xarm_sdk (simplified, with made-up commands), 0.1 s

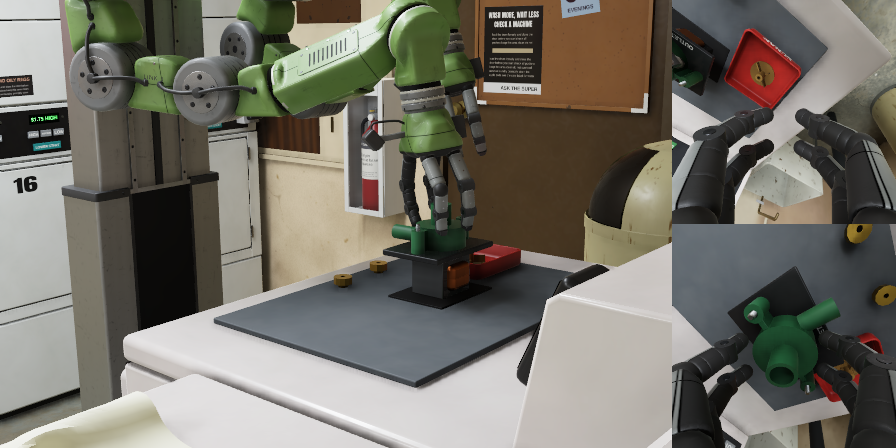R 572 -7 113, 14 5 -99, -86 50 -10, 68, tips 18 -42 147, 18 42 147, -18 42 146, -18 -42 147. L 481 194 179, 29 0 -96, -55 81 -17, 20, tips 18 18 146, 18 -18 147, -18 -18 146, -18 19 146. Base. Camera 1282 -985 378, -66 72 -22, 74 68 -2
right.set_servo_cartesian([571.7, -6.7, 112.7, -174.4, 6.6, -119.2])
right.set_gripper_position(460)
right.move_thumb(18.3, -42.1, 146.6)
right.move_index(18.4, 42.1, 146.6)
right.move_middle(-18.4, 41.8, 146.3)
right.move_ring(-18.4, -42.0, 146.6)
left.set_servo_cartesian([480.5, 193.7, 178.5, -169.7, 13.8, -143.3])
left.set_gripper_position(137)
left.move_thumb(18.3, 18.1, 146.4)
left.move_index(18.4, -18.2, 146.7)
left.move_middle(-18.4, -18.0, 146.4)
left.move_ring(-18.4, 18.5, 146.4)
base.move(0.0, 0.0, 0.0)

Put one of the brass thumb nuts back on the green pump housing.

right.set_servo_cartesian([564.1, -30.5, 144.0, -174.0, 6.7, -120.7])
right.set_gripper_position(461)
right.move_thumb(18.3, -42.8, 146.6)
right.move_middle(-18.4, 42.5, 146.3)
right.move_ring(-18.4, -42.8, 146.5)
left.set_servo_cartesian([477.6, 175.1, 171.6, -169.8, 12.3, -140.4])
left.set_gripper_position(136)
left.move_thumb(18.3, 17.7, 146.3)
left.move_index(18.4, -17.8, 146.5)
left.move_middle(-18.4, -18.2, 146.4)
left.move_ring(-18.4, 18.0, 146.3)
base.move(0.1, 0.0, 0.0)
